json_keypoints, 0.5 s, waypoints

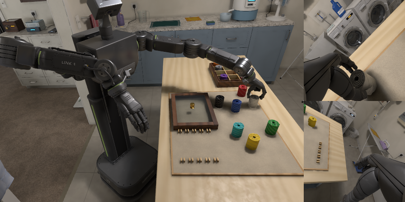R 503 -265 270, 0 0 -100, 100 0 0, 81, tips 13 -10 103, 18 89 104, 3 90 105, -11 90 102, -24 88 86. L 714 420 72, 0 0 -100, -85 -53 0, 50, tips 13 -8 105, 20 -71 106, 5 -70 106, -8 -34 56, -18 -33 50. Base. Camera 903 -594 723, -56 58 -59, 75 66 -7
{"right": {"points": [503.1, -265.5, 389.7, 452.5, -265.5, 269.8, 553.1, -265.5, 269.6], "thumb": [12.6, -10.4, 103.3], "index": [17.7, 89.0, 104.3], "middle": [3.3, 89.6, 105.3], "ring": [-10.5, 89.9, 102.2], "little": [-23.7, 87.8, 85.8]}, "left": {"points": [714.6, 420.4, 191.9, 684.5, 401.7, 72.0, 744.2, 439.0, 71.9], "thumb": [13.2, -7.5, 104.7], "index": [20.3, -70.8, 105.7], "middle": [5.2, -70.1, 105.6], "ring": [-8.3, -33.9, 55.6], "little": [-17.7, -32.7, 50.0]}, "base": [0.0, 0.0, 0.000]}

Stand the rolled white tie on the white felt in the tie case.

{"right": {"points": [502.9, -265.4, 389.7, 452.3, -265.5, 269.9, 552.9, -265.4, 269.6]}, "left": {"points": [714.9, 420.2, 186.3, 692.7, 406.5, 66.3, 736.6, 433.9, 66.3], "thumb": [12.9, -12.2, 104.3], "index": [19.9, -65.9, 105.7], "middle": [5.2, -65.5, 105.2], "little": [-17.4, -32.6, 50.1]}}
